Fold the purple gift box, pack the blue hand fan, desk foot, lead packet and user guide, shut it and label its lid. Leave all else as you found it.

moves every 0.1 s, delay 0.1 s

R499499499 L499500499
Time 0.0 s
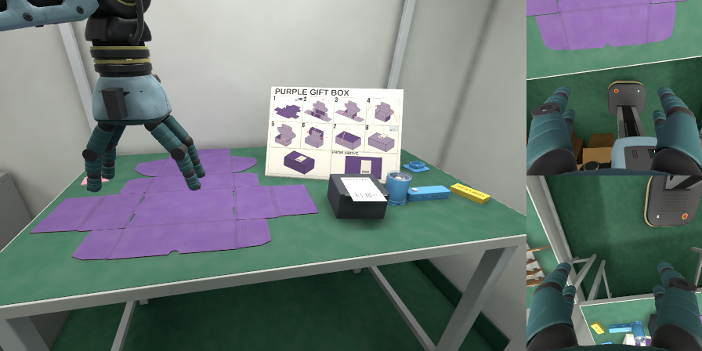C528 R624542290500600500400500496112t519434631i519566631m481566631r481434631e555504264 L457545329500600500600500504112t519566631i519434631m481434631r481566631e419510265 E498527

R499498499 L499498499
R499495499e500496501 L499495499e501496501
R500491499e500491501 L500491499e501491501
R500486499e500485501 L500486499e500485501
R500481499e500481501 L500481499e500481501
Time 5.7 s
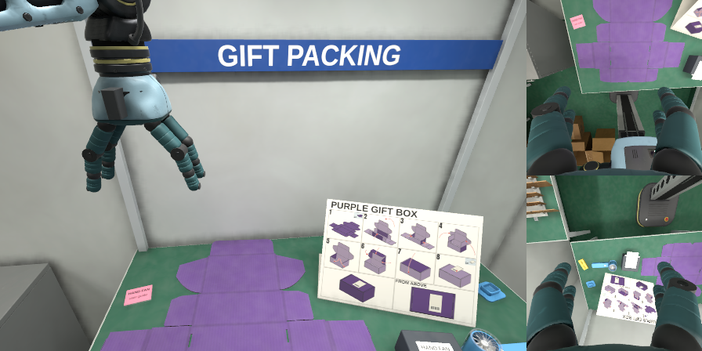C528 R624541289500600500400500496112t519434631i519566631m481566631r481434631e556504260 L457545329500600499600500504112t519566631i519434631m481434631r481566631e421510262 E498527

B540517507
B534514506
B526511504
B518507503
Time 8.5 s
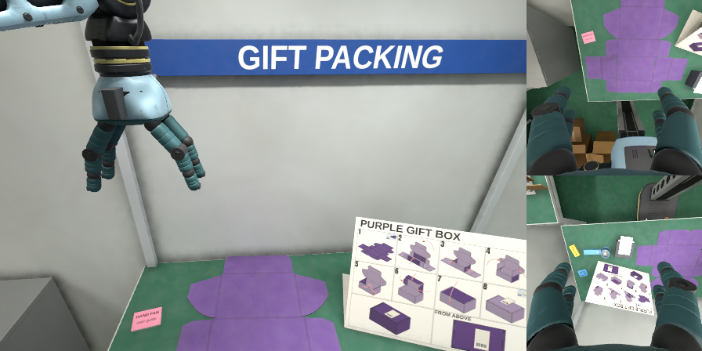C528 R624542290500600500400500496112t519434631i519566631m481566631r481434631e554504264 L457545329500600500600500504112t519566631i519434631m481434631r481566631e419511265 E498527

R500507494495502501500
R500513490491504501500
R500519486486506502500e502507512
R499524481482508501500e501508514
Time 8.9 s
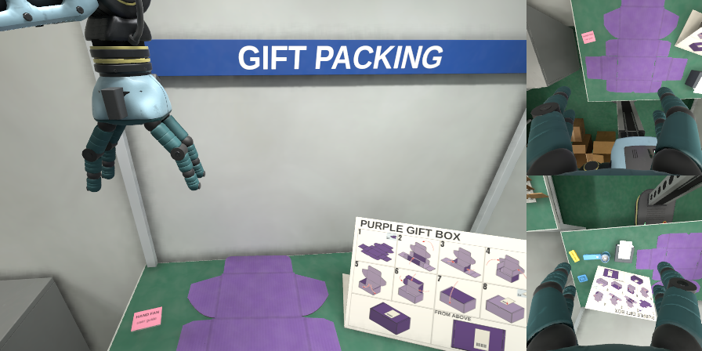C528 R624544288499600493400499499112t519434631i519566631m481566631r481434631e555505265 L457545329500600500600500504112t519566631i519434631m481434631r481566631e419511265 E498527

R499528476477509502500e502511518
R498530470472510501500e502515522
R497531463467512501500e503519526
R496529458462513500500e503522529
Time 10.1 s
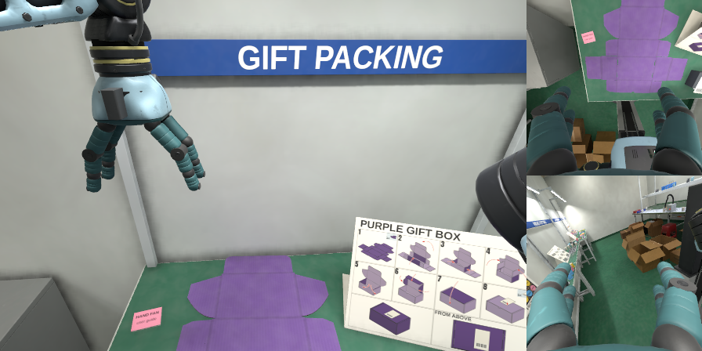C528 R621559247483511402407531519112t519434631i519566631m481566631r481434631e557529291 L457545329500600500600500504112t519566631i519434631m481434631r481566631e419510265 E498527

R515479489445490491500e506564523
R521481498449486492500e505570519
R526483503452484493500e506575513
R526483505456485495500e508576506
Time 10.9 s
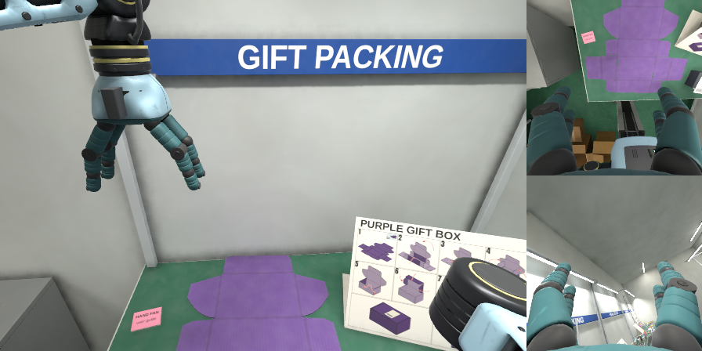C528 R634542245493420441417537459112t519434631i519566631m481566631r481434631e564575299 L457545329500600500600500504112t519566631i519434631m481434631r481566631e419510265 E498527

R461429506485512473500e535569464
R446428523489507469500e537563456
R435436543489500469500e538557449
R428450564486492472500e538550443
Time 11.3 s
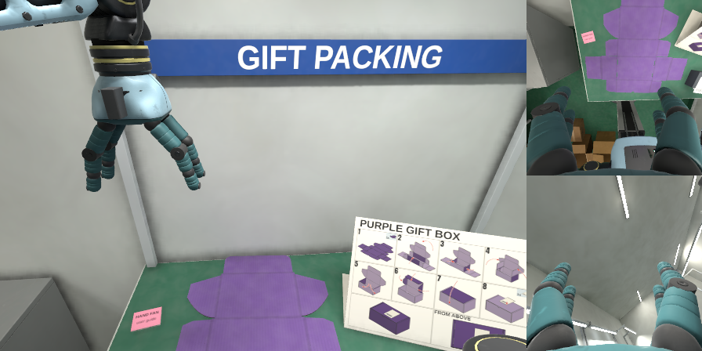C528 R621519248462418458426554461112t519434631i519566631m481566631r481434631e575598290 L457545329500600500600500504112t519566631i519434631m481434631r481566631e419511265 E498527

R424470584481485477500e537544437
R421493600474479483500e536536432
R419522612466477490500e535527428
R416554617458477496500e535519425
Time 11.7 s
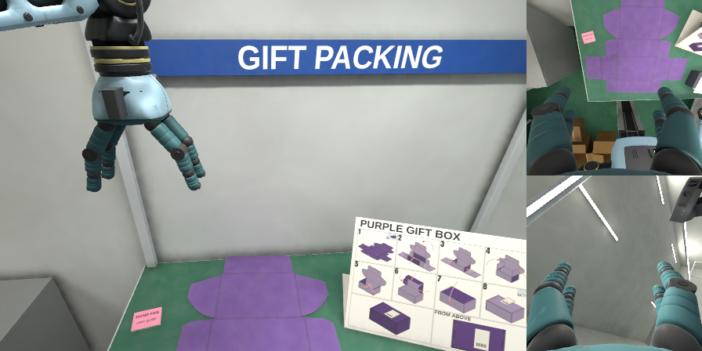C528 R595509276447422467451560437112t519434631i519566631m481566631r481434631e587613270 L457545329500600499600500504112t519566631i519434631m481434631r481566631e419511265 E498527

R415590615450479500500e534509424
R414628603442483502500e534499424
R414664580434488501500e532488425
R416697545427492498500e532479428
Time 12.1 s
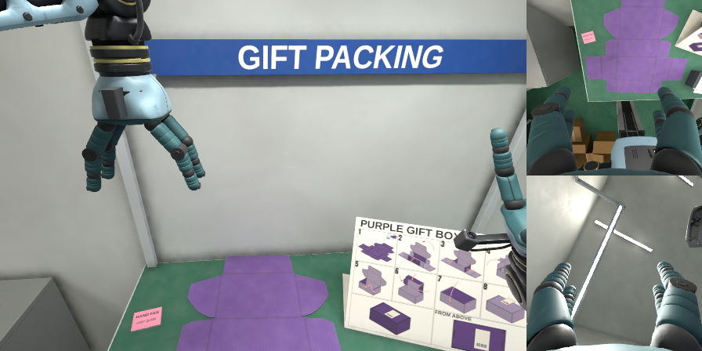C528 R567539314452412502471514405112t519434631i519566631m481566631r481434631e598618246 L457545329500600499600500504112t519566631i519434631m481434631r481566631e419511265 E498527

R420719500423495493500e531470435
R424721449424493487500e529464447
R425689413436485483500e525466470
R427617415462473484500e518477502
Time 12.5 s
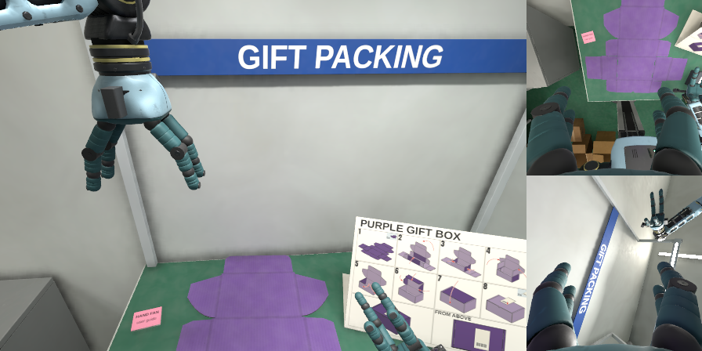C528 R540610316444445562476439425112t519434631i519566631m481566631r481434631e607611224 L457545329500600499600500504112t519566631i519434631m481434631r481566631e419511265 E498527

R435540447490465489500
R446486484511462493500
R456466503520462493500
R463463507522463489500
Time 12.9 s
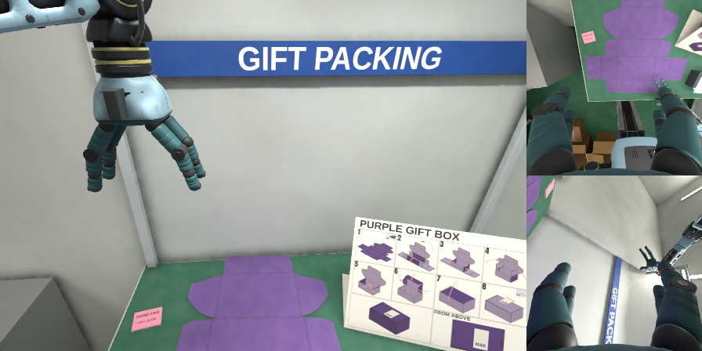C527 R519626299419461544495431428112t519434631i519566631m481566631r481434631e611607229 L457545329500600500600500504112t519566631i519434631m481434631r481566631e419511266 E498527

R470468506522466485500
R476475507521469481500
R481481510520472477500
R487486514519476474500
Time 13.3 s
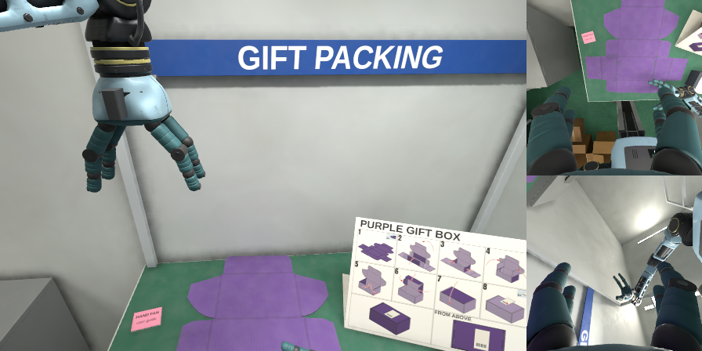C528 R508617299405470500516449415112t519434631i519566631m481566631r481434631e610605246 L457545329500600500600500504112t519566631i519434631m481434631r481566631e419511265 E498527

R492490519518481471500
R498492524517486469500e499468542
R503493529517491468500e499465538
R508493533517495467500e499463533
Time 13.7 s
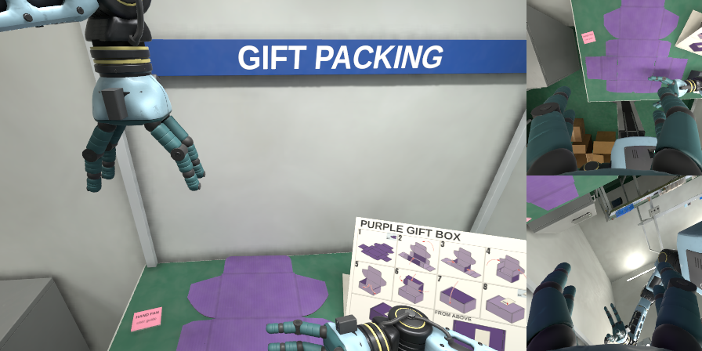C528 R506614305403505475521461410112t519434631i519566631m481566631r481434631e609597261 L457545329500600500600500504112t519566631i519434631m481434631r481566631e419510265 E498527

R512495534516498467500e498463528
R514501531515500464500
R515515521513500460500
R515530507511499458500
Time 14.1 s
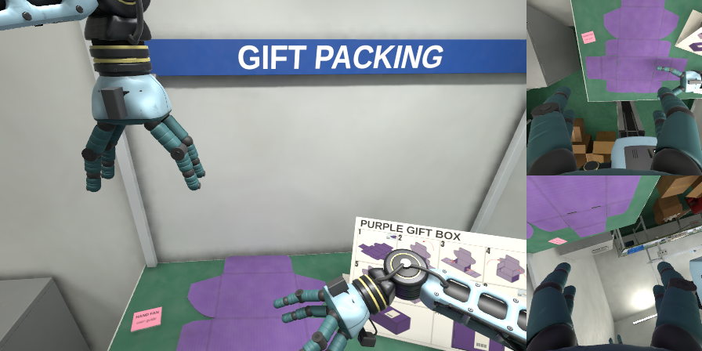C528 R510615316414545477510472405112t519434631i519566631m481566631r481434631e609585272 L457545329500600500600500504112t519566631i519434631m481434631r481566631e419510265 E498527

R515543495510498459500
R515550487508497461500
R515550482508497464500
R515547481509497467500
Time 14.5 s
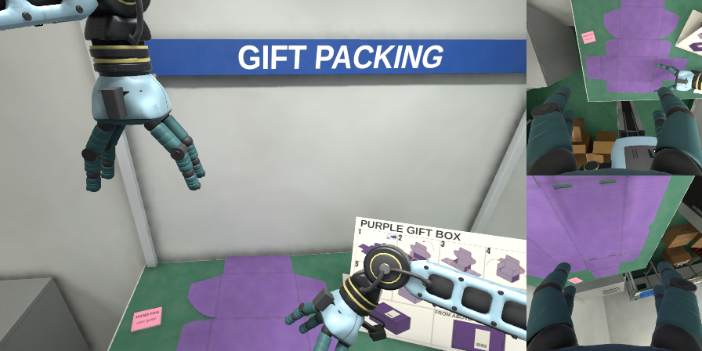C528 R516630315444581482502479402112t519434631i519566631m481566631r481434631e607578277 L457545329500600500600500504112t519566631i519434631m481434631r481566631e419510265 E498527

R515542481510497471500
R514536483510497475500
R512530486510497479500
R510524489511498482500
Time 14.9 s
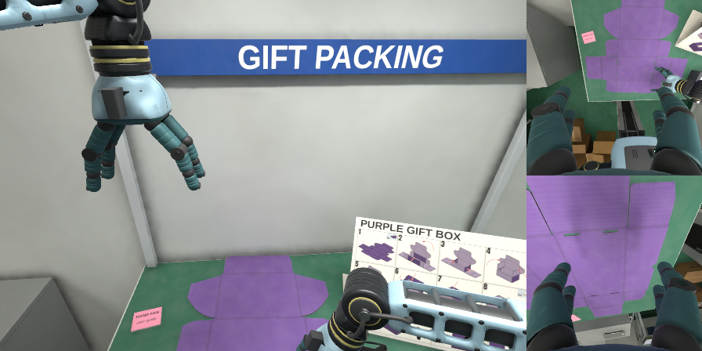C528 R522645310474596491499490400112t519434631i519566631m481566631r481434631e603578281 L457545329500600500600500504112t519566631i519434631m481434631r481566631e419510265 E498527

R508519491511498485500
R506515492510498487500
R505512494509498490500
R504509495508499492500
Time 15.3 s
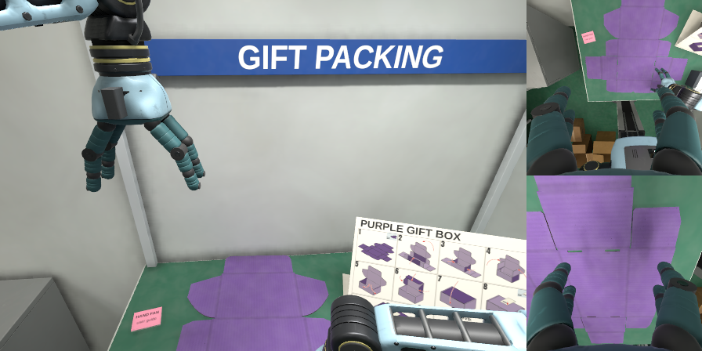C528 R525651307491600502501502400112t519434631i519566631m481566631r481434631e601579283 L457545329500600500600500504112t519566631i519434631m481434631r481566631e419511265 E498527

R503506496507499494500
R502504497506499495500
R501503498505499497500
R500502498503500498500
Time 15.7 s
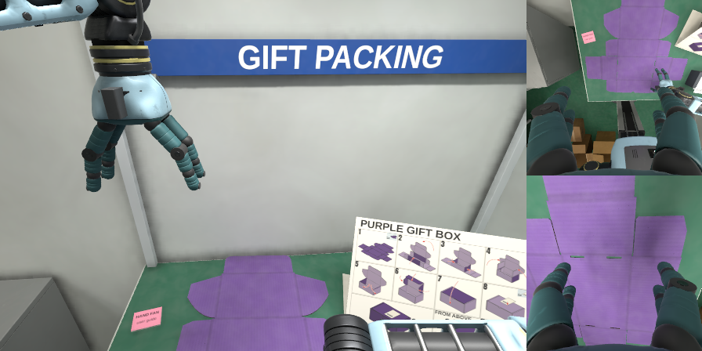C528 R526654307498600510503510400112t519434631i519566631m481566631r481434631e599580284 L457545329500600500600500504112t519566631i519434631m481434631r481566631e419511265 E498527

hold
hold
R500499499
hold
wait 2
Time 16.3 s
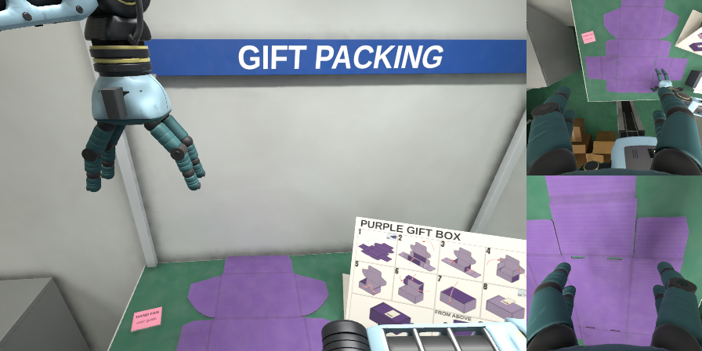C528 R526654307500599512503512401112t519434631i519566631m481566631r481434631e599580284 L457545329500600500600500504112t519566631i519434631m481434631r481566631e419510265 E498527

hold
R500499498
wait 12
R493510482t500506500i500494500m500494500r500506500 L505525499e491508506
R487521465t500512500i500488500m500488500r500512500 L511551500e485514511
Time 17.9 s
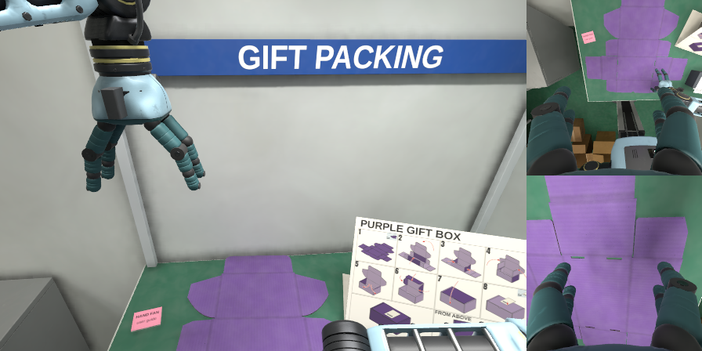C528 R526654306500599512503512401112t519434631i519566631m481566631r481434631e599580284 L457545329500600500600500504112t519566631i519434631m481434631r481566631e419510265 E498527

R481530450t500512500i500489500m500489500r500512500 L515572500e484517514
R479532447t500511500i500489500m500489500r500511500 L515577501e489516515
R479531448t500511500i500489500m500489500r500511500 L516578500e491521519
R481529451t500511495i500489498m500489498r500511497 L517578500e494524523
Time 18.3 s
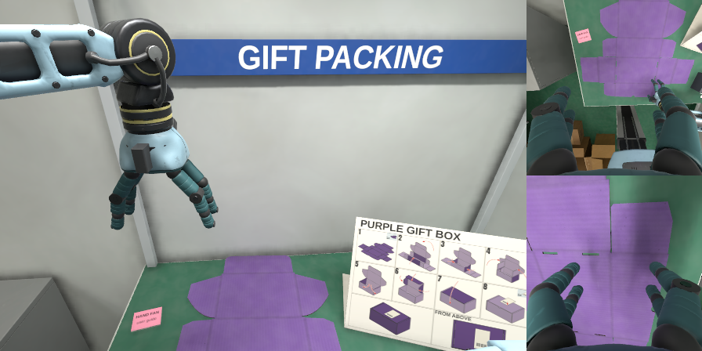C528 R522661296500599512503512401093t519446631i519555632m481555632r481445632e595587285 L460561329500600499600500504112t519566631i519434631m481434631r481566631e415515269 E498527

R484524457t500511489i500490493m500490493r500511492 L517578500e499526524
R487519465t500516482i500487486m500487486r500514485 L517578501501501499500e505524524
R492512478t500514485i500485483m500485483r500515483 L517579501e508527525
R496506489t500506493i500487485m500487485r500512486 L517579501e508533528
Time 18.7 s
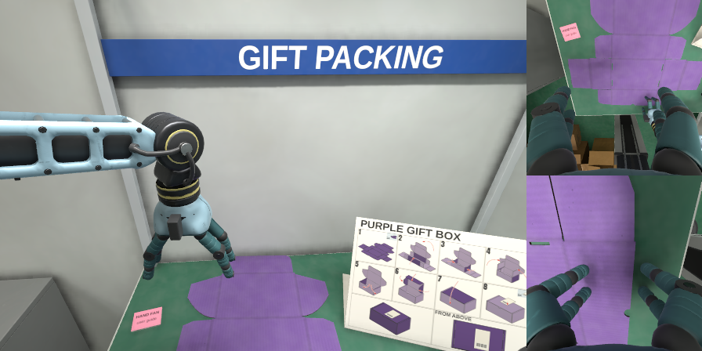C528 R516671278500599512503512401060t519464621i519540626m481540626r481461625e588596285 L467591330500600499600500504112t519566631i519434631m481434631r481566631e414523276 E498527

Rt500503496i500495494m500495494r500505494 L517578501
Ri500497496m500497496r500503497 L517578501
Rt500505497i500494498m500494498r500506498 L517578501e516544527
Rt500500499i500498498m500498498r500501498 L517579501e518548525
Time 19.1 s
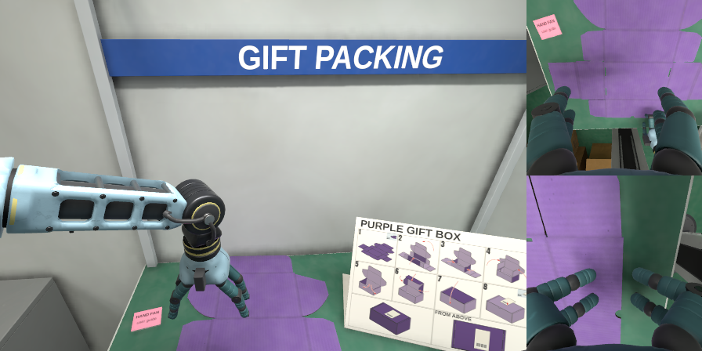C528 R515673276500599512503512401040t519473612i519529613m481529613r481472613e586597285 L472618331500600499600500503112t519566631i519434631m481434631r481566631e418534285 E498527

Ri500500499m500500499r500500499 L517579501e519551522
Rt500499501 L516578501e520556519
L516576501
L515572501e521556510
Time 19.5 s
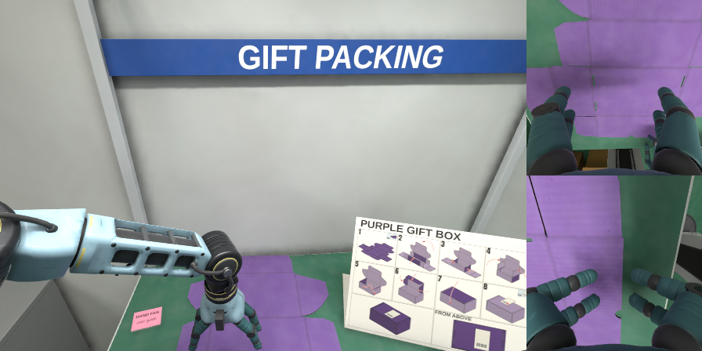C528 R515673276500599512503512401037t519473611i519527611m481527611r481474611e586597285 L478644332500600499600500504112t519566631i519434631m481434631r481566631e424550293 E498527

L511562501e518551505
L506550500e514541502
L502535500e509529500
L500524500
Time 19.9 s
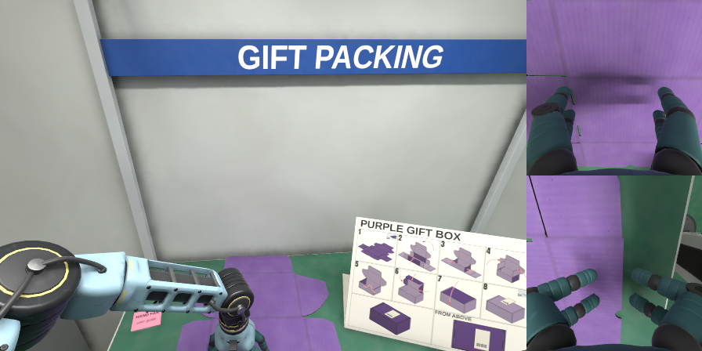C528 R515673276500599512503512401038t519473611i519527611m481527611r481473611e586597285 L482666332500600499600500504112t519566631i519434631m481434631r481566631e431567296 E498527

L499515499501501500500
L499510499
L500506499
hold
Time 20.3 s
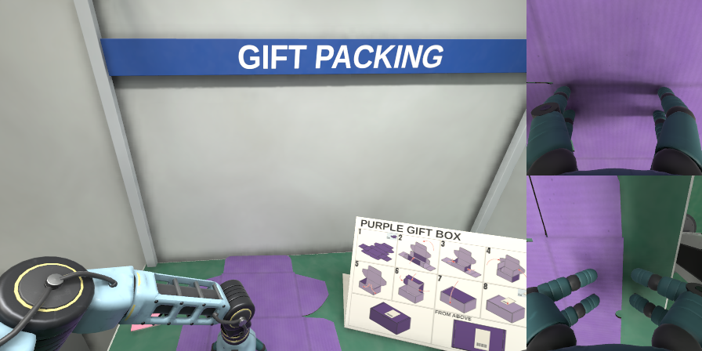C528 R515672276500599512503512401038t519473611i519527611m481527611r481473611e586597285 L482672332500600500600500503112t519566631i519433631m481434631r481566631e432572296 E498527

L499504500500500500500
hold
hold
Li500502501
Lm500502501
R500500501
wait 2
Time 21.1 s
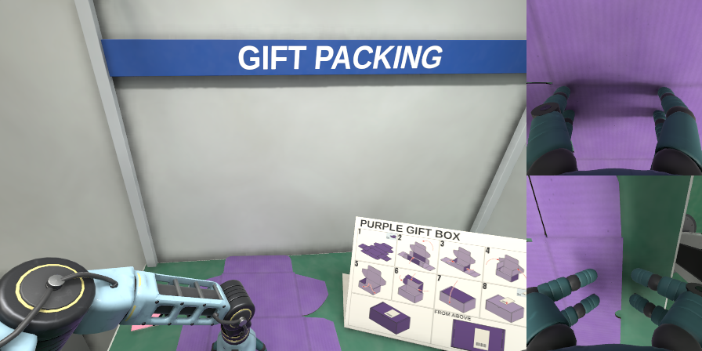C527 R515673276500599512503512401038t519473611i519527611m481527611r481473611e586597285 L482672333500600500600500503112t519566631i519433631m481433631r481566631e432572296 E498527

hold
Li500502501m500502501 E500502
E501519
Lr500499500 E503549
Li500503501r500499501 E505581
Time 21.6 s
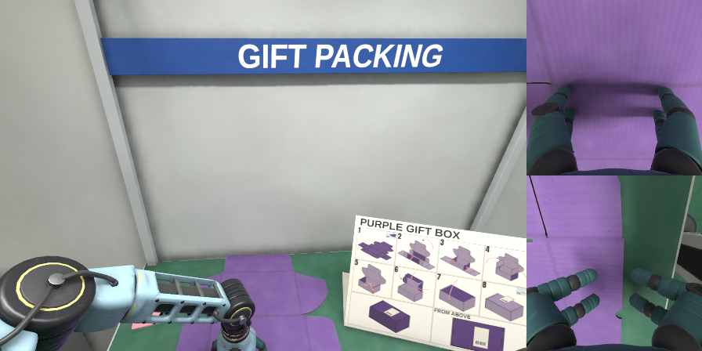C528 R515673277500599512503512401038t519473611i519527611m481527611r481473611e586597285 L482672333500600500600500503112t519566631i519433631m481433631r481566631e432572296 E498527

Lm500503501 E506601
E506601
E505578
hold
